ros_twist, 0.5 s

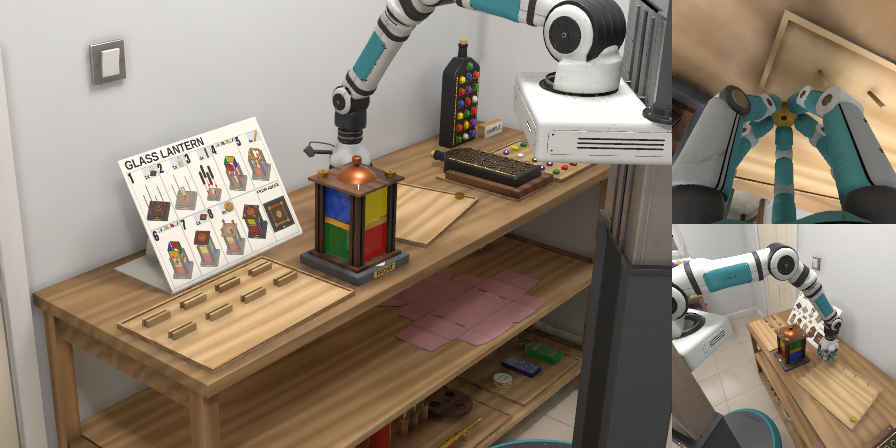R 496 -439 71, 0 0 -100, -85 -53 0, 20, tips 0 -18 146, 17 -5 146, 11 14 146, -10 14 146, -17 -6 146. Base. Camera 449 1872 988, 3 -92 -39, -100 -4 1

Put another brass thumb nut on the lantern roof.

twist: {linear: {x: -0.004, y: 0.041, z: 0.158}, angular: {x: 0.00, y: 0.00, z: 1.44}}
gripper: {position: 0.004}
thumb: {thumb_x: 0.000, thumb_y: 0.003, thumb_z: -0.003}
index: {index_x: -0.007, index_y: 0.002, index_z: -0.004}
middle: {middle_x: -0.004, middle_y: -0.005, middle_z: -0.006}
ring: {ring_x: 0.004, ring_y: -0.006, ring_z: -0.005}
little: {little_x: 0.006, little_y: 0.001, little_z: -0.006}
cmd_vel: {linear: {x: 0.000, y: 0.000}, angular: {z: 0.000}}
